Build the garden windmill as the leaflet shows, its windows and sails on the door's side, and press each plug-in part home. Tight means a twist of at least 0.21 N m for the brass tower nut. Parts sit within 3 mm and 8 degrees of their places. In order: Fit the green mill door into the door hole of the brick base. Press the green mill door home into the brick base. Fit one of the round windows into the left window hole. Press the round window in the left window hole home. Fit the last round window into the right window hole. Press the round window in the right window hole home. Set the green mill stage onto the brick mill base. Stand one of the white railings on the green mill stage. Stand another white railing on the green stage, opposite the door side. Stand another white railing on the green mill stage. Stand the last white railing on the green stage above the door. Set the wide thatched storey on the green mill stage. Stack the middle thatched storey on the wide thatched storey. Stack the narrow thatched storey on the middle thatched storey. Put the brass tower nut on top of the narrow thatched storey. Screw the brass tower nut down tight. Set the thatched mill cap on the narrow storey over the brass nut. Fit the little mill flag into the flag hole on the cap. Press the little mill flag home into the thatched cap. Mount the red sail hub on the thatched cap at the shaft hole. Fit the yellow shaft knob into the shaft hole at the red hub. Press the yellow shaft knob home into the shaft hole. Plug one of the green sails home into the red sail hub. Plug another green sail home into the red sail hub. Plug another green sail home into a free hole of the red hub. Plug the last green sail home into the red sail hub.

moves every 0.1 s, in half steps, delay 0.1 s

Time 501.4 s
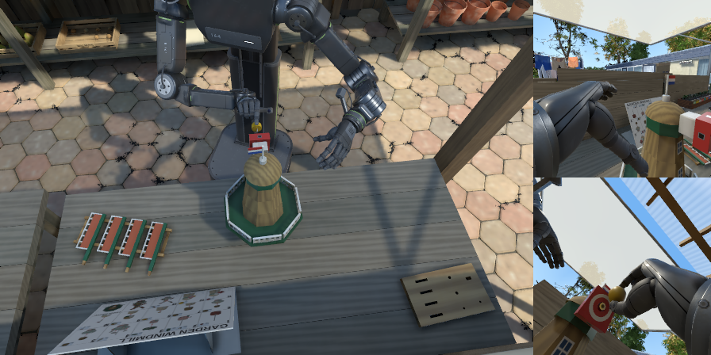C560 R490687401512502401508400499013t513521604i513557605m506537553r492536547l482535543e413718473 L529683376418553476503545589081t512526594i518396596m503397596r490395594l476399575e579708471

L461562470541514549500t500499501i500500499m500500501
L461562470539514550500t500501500i500499499m500499500
L459560471538514549500t500501500
R500498503 L461556472536512546500
L463548478531510537500
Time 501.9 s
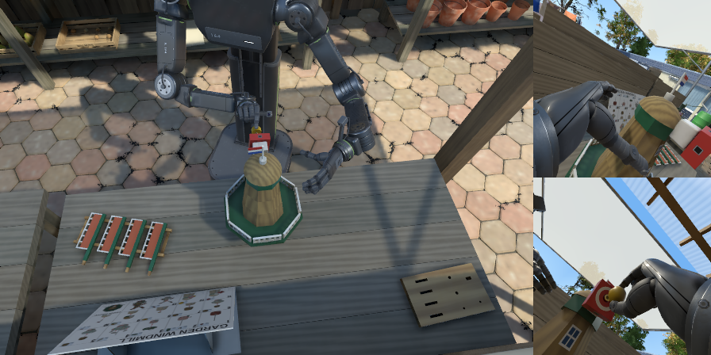C560 R490690401512502401508400499013t513521604i513557605m506537553r492536547l482535543e412719474 L521696370403523498502518598081t512525595i518397595m503396597r490396594l476399575e569714465

L463536486525508529500
L454524493518506519500
L442516497511504514500
L428508503
L418502506
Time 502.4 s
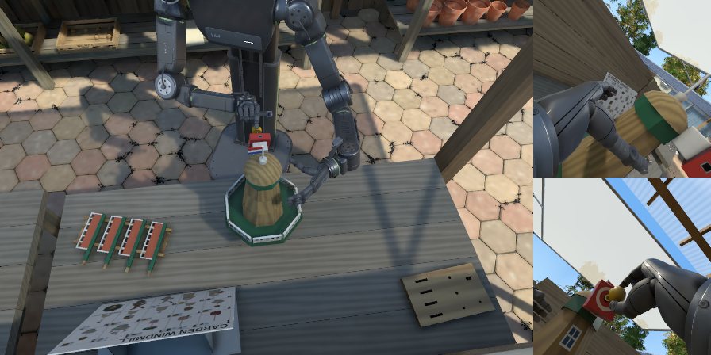C560 R490690401512502401508400499013t513521604i513557605m506537553r492536547l482535543e413719474 L512703367400502507507501600081t512524595i518397595m503396597r490396594l476399575e560718461

L418500508
L425498508
L449498507
hold
hold
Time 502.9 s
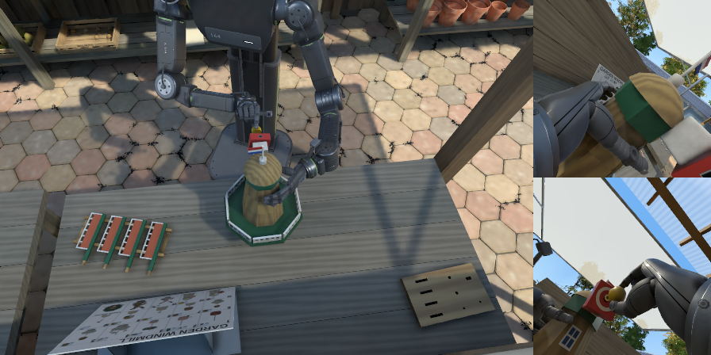C560 R490690401512502401508400499013t513521604i513557605m506537553r492536547l482535543e413719474 L497704368400500507507500600081t512524595i518397595m503396597r490396594l476399575e554721460

hold
hold
hold
hold
hold
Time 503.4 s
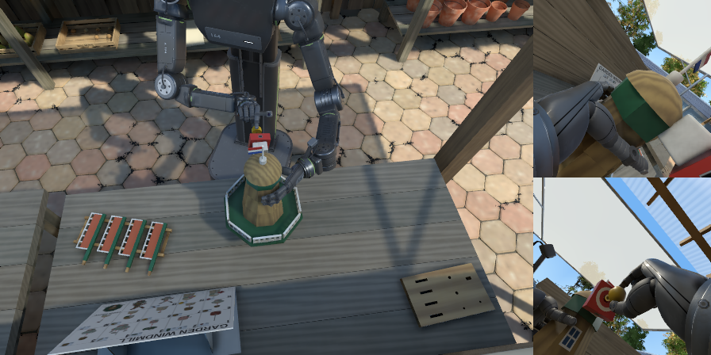C560 R490690401512502401508400499013t513521604i513557605m506537553r492536547l482535543e413719473 L496704368400500507507500600081t512524595i518397595m503396597r490396594l476399575e554721460

R502498496497500500500 L498498507
R504500492e507490487 L497498512
R505500491 L498498517
R502500493 L496498518
R501498494
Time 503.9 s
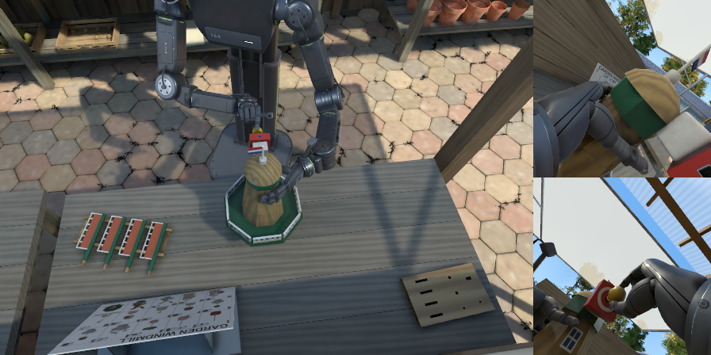C560 R491690400512501401508400500013t513521604i513557605m506537553r492536547l482535543e413718472 L496704369400500507507500600081t512524595i518397595m503396597r490396594l476399575e554722461

R499498496499502498500
R499498493
R499498493
R499498496500500500500
hold
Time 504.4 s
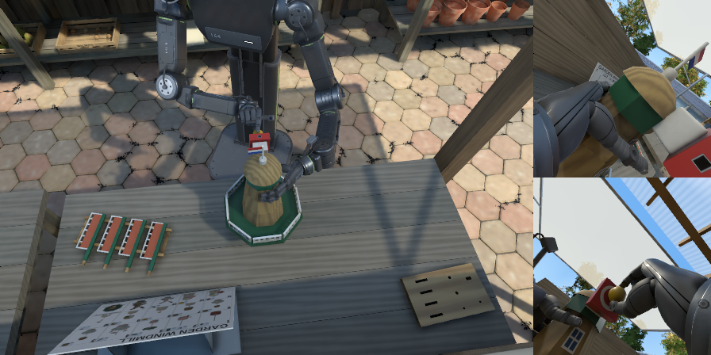C560 R491690398511500401507400501013t513521604i513557605m506537553r492536547l482535543e415717471 L495704370400500507507500600081t512524595i518397595m503396597r490396594l476399575e555722462

R498498501
hold
Ll500501501
hold
hold
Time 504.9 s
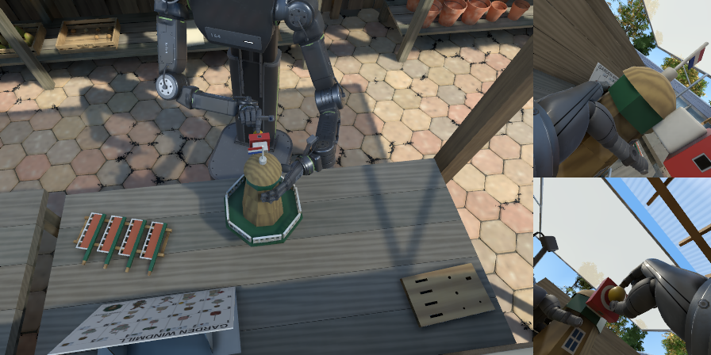C560 R492690397511500401507400500013t513522604i513557605m506537553r492536547l482535543e415717471 L495704370400500507507500600081t512524595i518397595m503396597r490396594l476399575e555722462

Ll500501501
hold
Ll500502502
hold
hold
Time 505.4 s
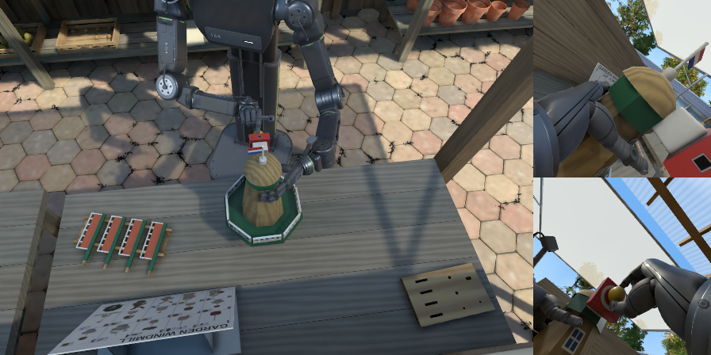C560 R492690397511500401507400500013t513522604i513557605m506537553r492536547l482535543e415717471 L495704370400500507507500600081t512524595i518397595m503396597r490396594l476399575e555722462

hold
R499498498
R499498496
R499498496
L498498504l501501501
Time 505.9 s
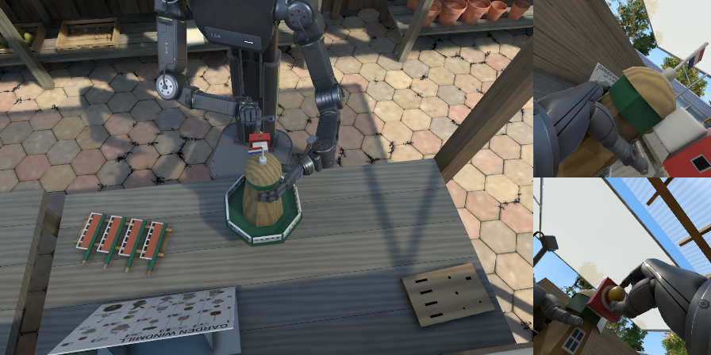C560 R492690397511500401507400501013t513522604i513557605m506537553r492536547l482535543e415717471 L495704370400500507507500600081t512524595i518397595m503396597r490396594l476400576e555722462

hold
hold
hold
Rt500509498i502490498
Rt500503499i500497499
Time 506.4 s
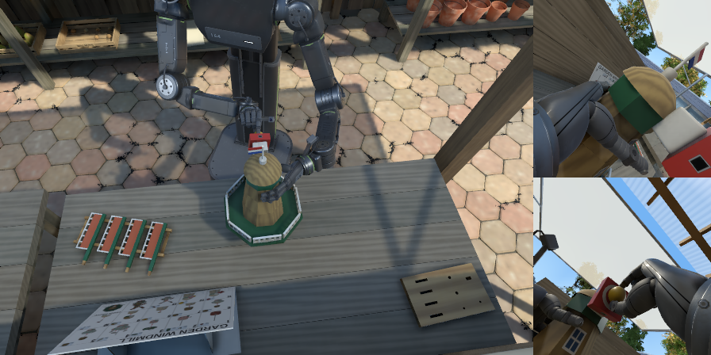C560 R492690396511500401507400501013t513522604i513557605m506537553r492536547l482535543e415717470 L495704370400500507507500600081t512524595i518397595m503396597r490396594l476399575e555722462

Rt500499500i500501500
Rt500499500
Rt500498500i500502500
Rt500498500i500502500
Rt500496500i500505500m500500502r500500501l500500501 Ll500502502
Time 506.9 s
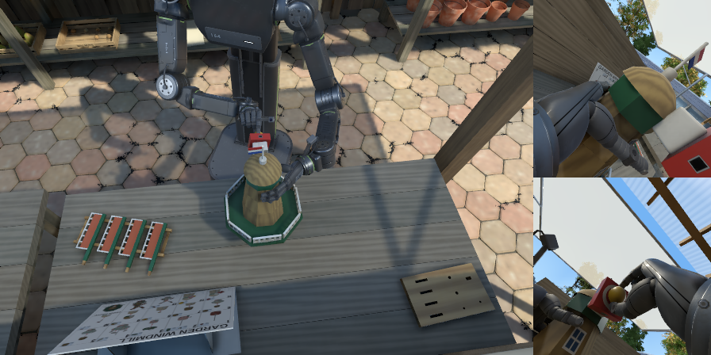C560 R492690396511500401507400500016t513519604i513559606m506537553r492536547l482535543e415717470 L495704370400500507507500600081t512524595i518397595m503396597r490396594l476399575e555722462

Ri500504500m500500505r500499503l500498502
Rr500498506l501497503
Rm500500505r500500504l500499503
R498498507m500499504r500500503l500500502
R497498515m500499504r500500502l500500502
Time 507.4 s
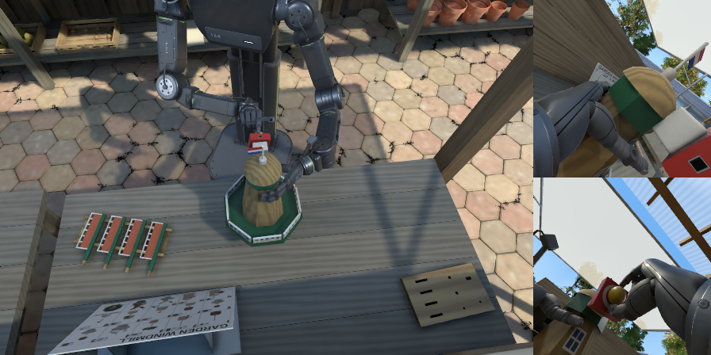C560 R492690396511500401507400500022t513516604i513563606m506537558r492534552l482533546e415717470 L495704370400500507507500600081t512524595i518397595m503396597r490396594l476400576e555722462

R494498525
R493498533r500500502
R493498533l500500501
R494498525l500500501
Rr500500501l501500501
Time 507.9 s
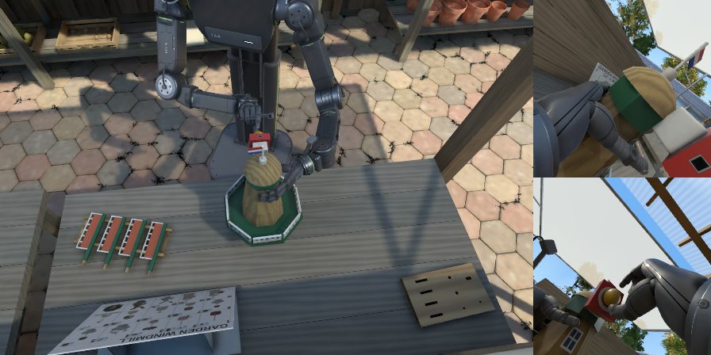C560 R491690400511500401507400500022t513515604i513563606m506536562r492534554l482533548e413718473 L495704370400500507507500600081t512524595i518397595m503396597r490396594l476400576e555722462

Rl501500501
Rr500499501
Rl500500501
hold
hold
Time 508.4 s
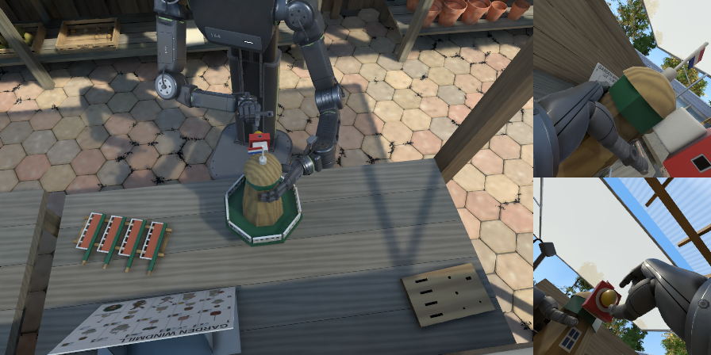C560 R491690402511500401507400500022t513515604i513563606m506536562r492534556l482533549e413719473 L495704370400500507507500600081t512524595i518397595m503396597r490396594l476400576e555722462

hold
hold
hold
hold
hold
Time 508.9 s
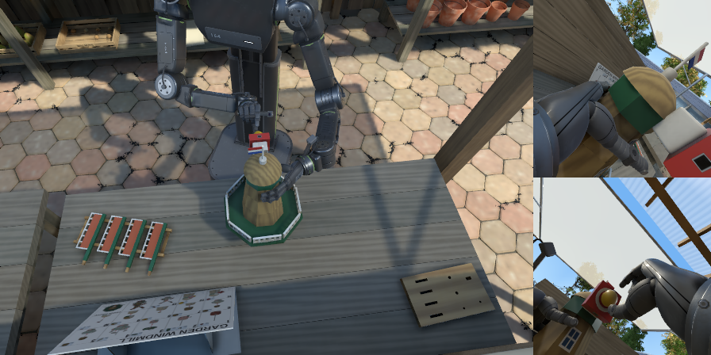C560 R491690402511500401507400500022t513515604i513563606m506536562r492534556l482533550e413719473 L495704370400500507507500600081t512524595i518397595m503396597r490396594l476400576e555722462

hold
Ll501501501
Rt500502500i500497500
Rt500505500i500494500
hold
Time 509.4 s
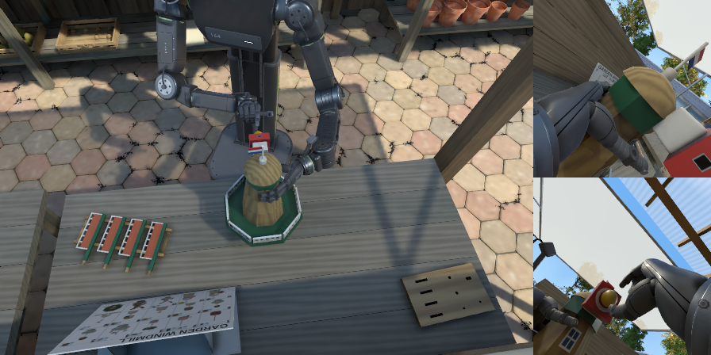C560 R491690402511500401507400501021t513516604i513563606m506536562r492534556l482533550e413719473 L495704370400500507507500600081t512524595i518397595m503396597r490396594l476399575e555722462

Rt500504500i500494500
Rt500503500i500494500
Rt500503500i500494500
Rt500504500i501494500
Rt500504500i501494500
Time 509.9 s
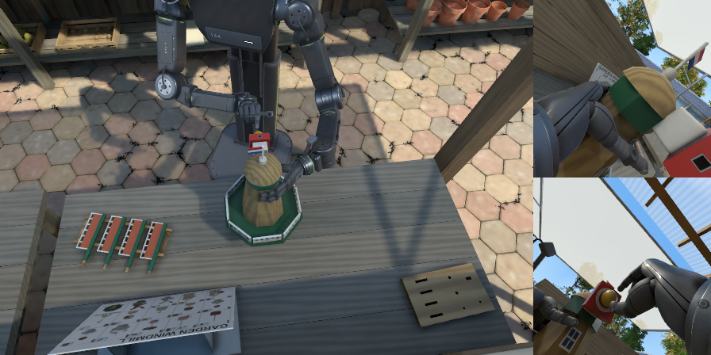C560 R491690402511500401507400500011t513522604i513554606m506536562r492534556l482533550e413719473 L495704370400500507507500600081t512524595i518397595m503396597r490396594l476399575e555722462

Rt500504500i501494500
Rt500504500i501494500 Ll500502502
Rt500504500i501494499
Rt500504500i500495499
Rt500504500
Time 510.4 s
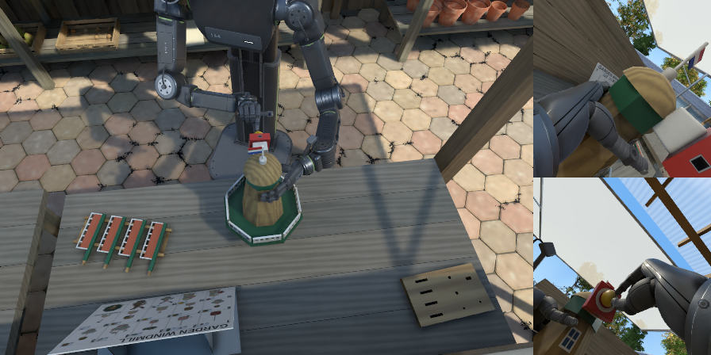C560 R491690402511500401507400500001t513527604i514545606m506536562r492534556l482533550e413719473 L495704370400500507507500600081t512524595i518397595m503396597r490396594l476400576e555722462

Rt500504500
Rt500504500
R498498501t500505500
R499498498t500505500
Rt500503499i501497499
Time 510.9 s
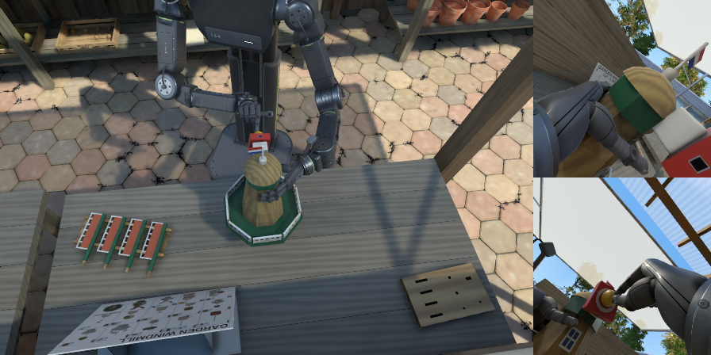C560 R491690402511500401507400500000t513532605i514543605m506536562r492534556l482533550e413719473 L495704370400500507507500600081t512524595i518397595m503396597r490396594l476400576e555722462

Rt500505498i501494498m500500499r500500498l500500499
Rt501509496i502490496m500500498l500500498
Rt501513495i502487495m500500497r500500497l501500498
Rm500500497l501501498
Rm500500497r500500498l501501498
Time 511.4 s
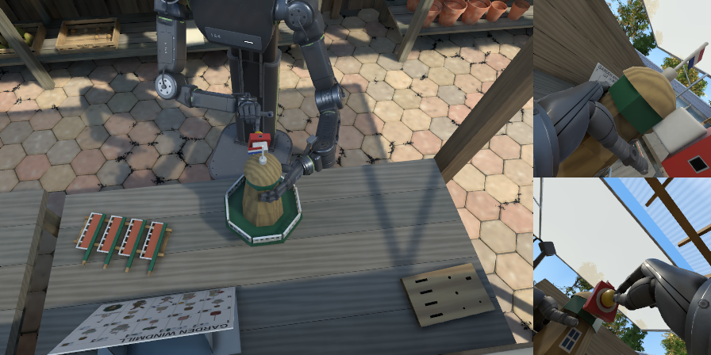C560 R491690401511500401507400501000t513534604i515542605m506536560r492533554l482533548e413719473 L495704370400500507507500600081t512524595i518397595m503396597r490396594l476400576e555722462

Rm500500497r500500498l500500498
Rt502510497i501491496r500500498l500500498
Rm500500497r500500498l500500498
R499500498t502513496i501488495r500500498 L498498507
R499500496i501488495r500501498l500501498 L497498510
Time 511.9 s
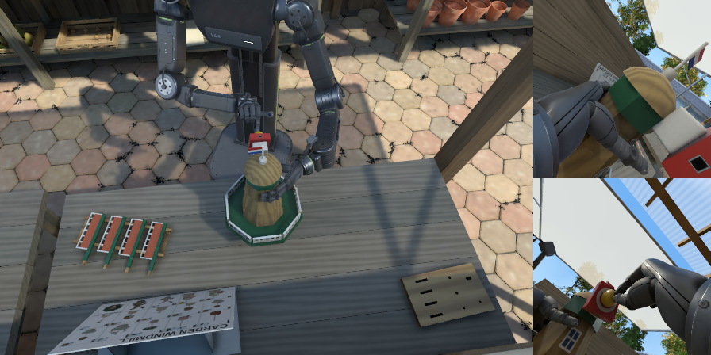C560 R491690401511500401507400501000t512534604i515541605m506536556r492533551l482533545e413719473 L495704370400500507507500600081t512524595i518397595m503396597r490396594l476400576e555722462

R499502493m500501498 L497498512
R500502490t501505499i497497499m500501499 L497498515
R500502487t501501500i496502500m500500503r500501502l500500502 L495500517l501503503
R499502486m500499506r500500504l500499504 L494500515r500502500l501504504
Rt503513496i501490496 L493500513i500503502
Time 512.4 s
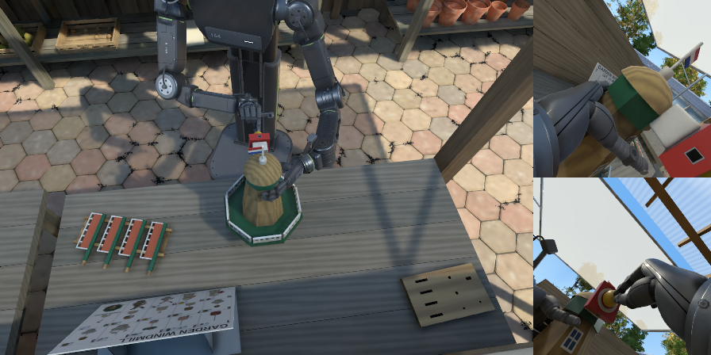C560 R491690401512500401507400501000t510534605i515542605m506537554r492534549l482534544e414718473 L496703372400500507507501600081t512524595i518395594m503396596r490394593l475398573e555722463

Rt503515495i502487495m500501500r499500500l501500500 Lr500504502l501506505
Rm500500497r500500498 Li500506504m500503501l501506506
Rt503510497i501492497 Li500507505r500505503l501505505
Rt502501500i498500500m500500499 Li500508505l501506506
R497500487t502501500m500500503r500500502l500499502 Li500509506r500506504
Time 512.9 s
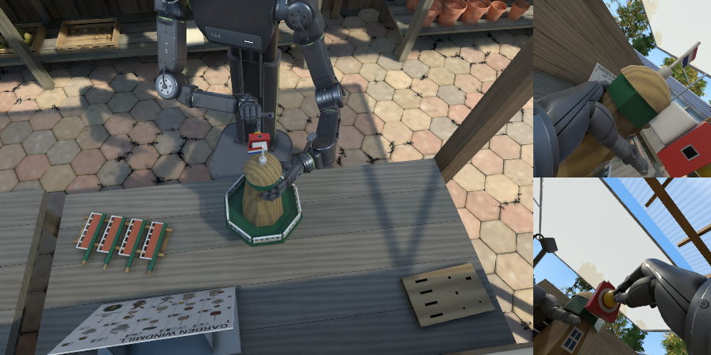C560 R491691401512500401507400501000t511536605i517541605m506536556r492534550l483534546e414718473 L496703372400501506506501600081t512524595i518393593m503394596r490393591l475397573e555722464

Rm500500504r500500503l500499503 Li500510506m501504502
Rt503507498i500495498 Li500510506r500506504l501507506
R494500489t503508498 L492500509i500511506r499507504l500507507
R492500509t503504498i500498499m500500501 L493500501i500511506m500504501
R490500533t503495500i499507501m500500502r500500501l500500501 L493500488i500511506m500504501
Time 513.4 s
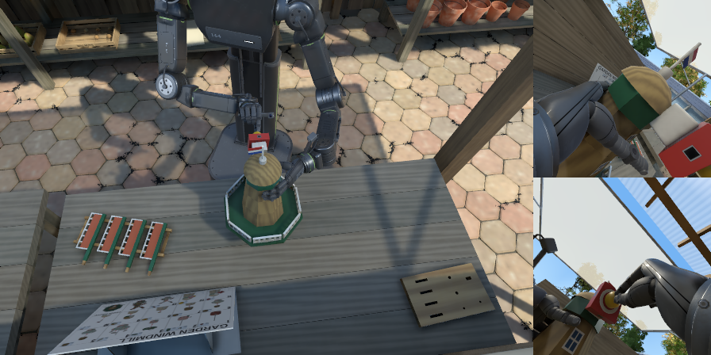C560 R491690401512500401507400501000t510534605i514542605m506536560r492534553l482533548e414718473 L496703372400500506506501600081t512524595i518395594m504395596r490395593l476398574e555722464

R487498558t503487500i499514500r499500502 L496500482l500508507
R487494574t502487500i499514500m500500502l500500502 L501498482m500499500r500502501
R491494560l500500501 L520496487i499500500m500498499r501497498
R496496534 L540498489i500494497m500498499r501496498l500503502
Rt500498500 L569498491i500492496r500496498l501497498
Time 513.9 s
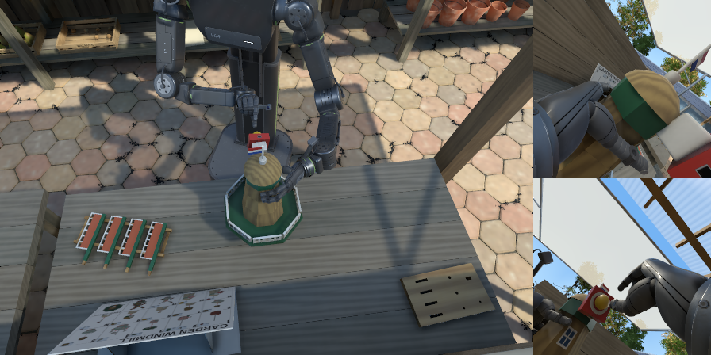C560 R489690410511500401507400500011t513522605i513556605m506536562r491534555l482533550e410721478 L496703368400500507507501600081t513524596i518405600m504398597r489400596l476406581e554721461

R500500503 L591498493m500499500l500495496
L593498496l500494495
L580498498
L554498501
Ll500498498
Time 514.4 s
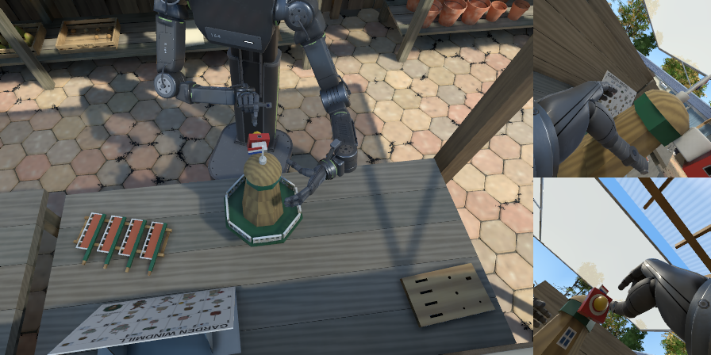C560 R490690412511500401507400500014t513521605i513558605m506536562r491534555l482533550e410722478 L513704366400500507507500600081t513524595i518397596m504396597r489396594l476401577e559719460

hold
hold
hold
hold
hold
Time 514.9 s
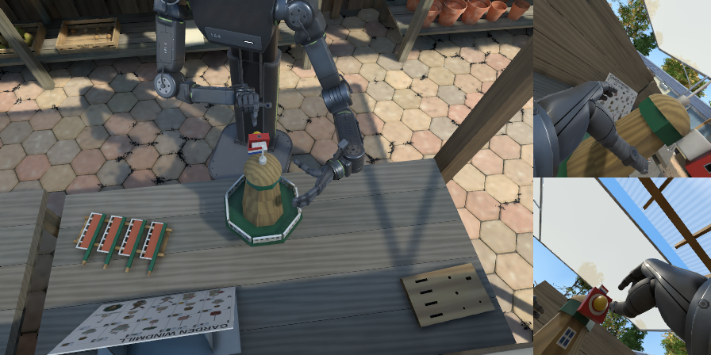C560 R489690412511500401507400501014t513521605i513558605m506536562r491534555l482533550e410722478 L517704366400500507507500600081t513524595i518397596m504396597r489396594l476399575e560718460

R501498504
hold
hold
hold
hold
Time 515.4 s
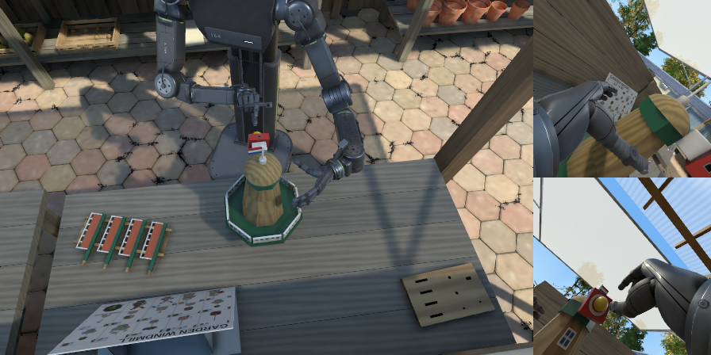C560 R490690412511500401507400501014t513521605i513558605m506536562r491534555l482533550e411722478 L517704366400500507507500600081t513524595i518397596m504396597r489396594l476399575e560718460

hold
hold
hold
hold
hold
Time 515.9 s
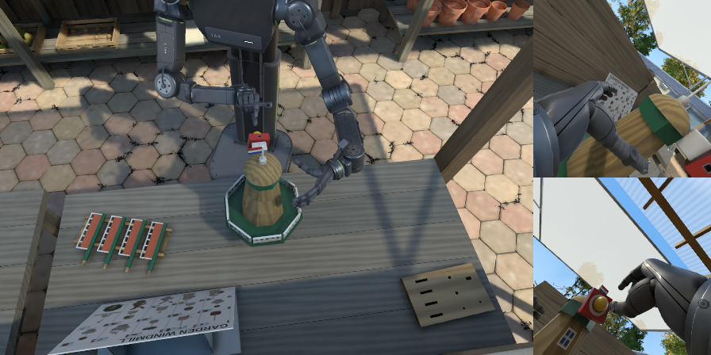C560 R490690412511500401507400501014t513521605i513558605m506536562r491534555l482533550e411722478 L517704366400500507507500600081t513524595i518397596m504396597r489396594l476399575e560718460

hold
hold
hold
hold
hold
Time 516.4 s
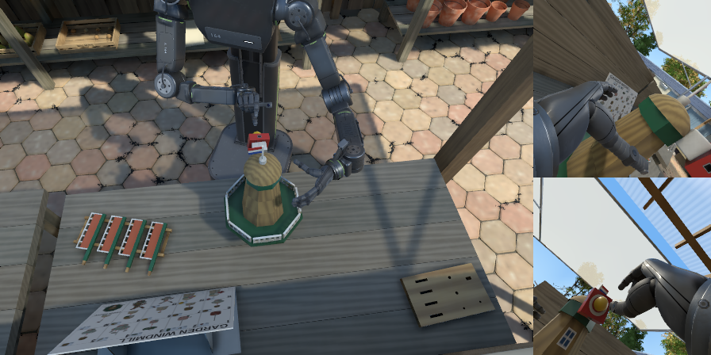C560 R490690412511500401507400501014t513521605i513558605m506536562r491534555l482533550e411722478 L517704366400500507507500600081t513524595i518397596m504396597r489396594l476399575e560718460

hold
Ri500501500
Rt500496500i500506501m499500504
Rt500486502i500515502m499505520
Rt500476500i503524500m498524536
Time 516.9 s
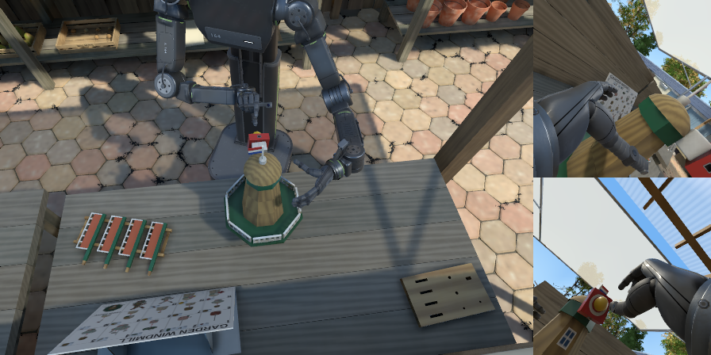C560 R490690412511500401507400501015t513520605i513559606m505536563r491534555l482533550e411722478 L517704366400500507507500600081t513524595i518397596m504396597r489396594l476399575e560718460

Rt500474498i505523498m498543537
Rt500482497i505516497m500541523
Rt500490498i505508498m503533506
Ri503503499
hold
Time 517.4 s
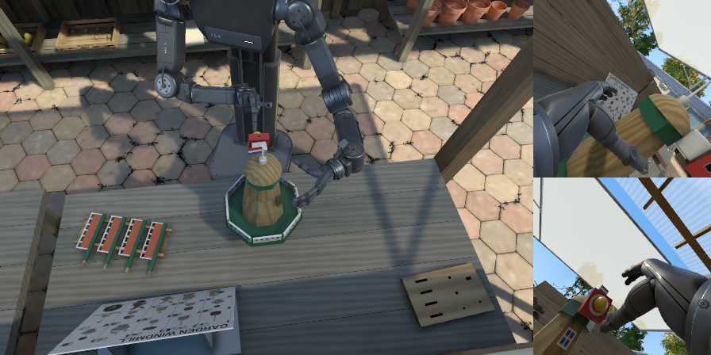C560 R490690412511500401507400501080t513491604i518588605m504581606r491534555l482533550e411722478 L517704366400500507507500600081t513524595i518397596m504396597r489396594l476399575e560718460

hold
hold
hold
hold
hold
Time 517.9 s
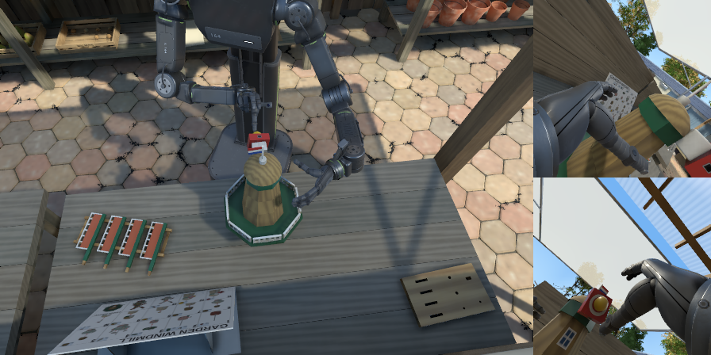C560 R490690412511500401507400501080t513489603i520589604m505589605r491534555l482533550e411722478 L517704366400500507507500600081t513524595i518397596m504396597r489396594l476399575e560718460

hold
R472510504508492507500e457492500 L507482509491496489500
R443522509518486516500e412484511 L515468516483494478500
R409534513528476526500 L523450526472490464500
R388542516535472531500 L527440532464488457500
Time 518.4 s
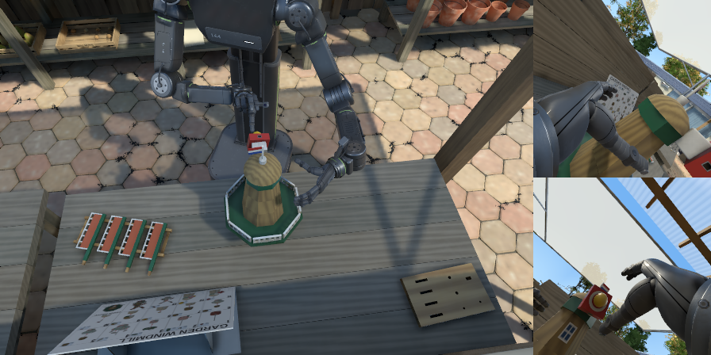C560 R487692412514505401511401497080t513489603i520589604m505589605r491534555l482533550e405721479 L518702367400505505505504600081t513524595i518397596m504396597r489396594l476399575e562717461

R378544516537468534500 L530434535460486452500e562466530
R377546518540466535500 L531432537459486451500
R377548518540466535500e345388555 L533432535459486451500
R377552515540468535500e366382559 L533434535459486451500
R379556514540468535500e390384563 L531434537459486451500
